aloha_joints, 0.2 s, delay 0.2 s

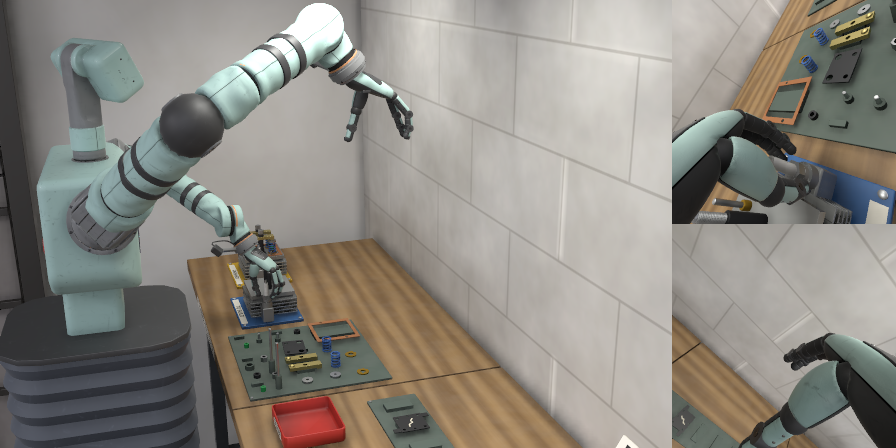R joints 130 79 -96 89 -106 95 -172, 485 -283 1464, 0 0 -100, 100 0 0, 81, tips 13 -10 103, 18 89 104, 3 90 105. L joints 21 79 -53 120 56 -39 38, 361 287 963, -1 0 -100, -85 53 1, 26, tips 13 -20 105, 21 -59 105, 5 -59 105. Torso joints 405. Base. Camera 86 -1639 1756, 22 93 -30, 97 -24 -3
[0.363, 1.374, -0.921, 2.101, 0.973, -0.678, 0.671, 0.33, 0.013, -0.020, 0.105, 0.021, -0.059, 0.105, 0.005, -0.059, 0.105, 2.265, 1.373, -1.670, 1.545, -1.843, 1.653, -3.010, 1.00, 0.013, -0.010, 0.103, 0.018, 0.089, 0.104, 0.003, 0.090, 0.105, 0.405, 0.000, 0.000, 0.000]

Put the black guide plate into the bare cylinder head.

[0.170, 1.124, -0.684, 2.219, 0.708, -1.388, 1.591, 0.33, 0.012, -0.019, 0.104, 0.021, -0.060, 0.105, 0.005, -0.059, 0.105, 2.266, 1.371, -1.670, 1.543, -1.843, 1.653, -3.011, 1.00, 0.013, -0.010, 0.103, 0.018, 0.089, 0.104, 0.003, 0.090, 0.105, 0.405, 0.000, 0.000, 0.000]
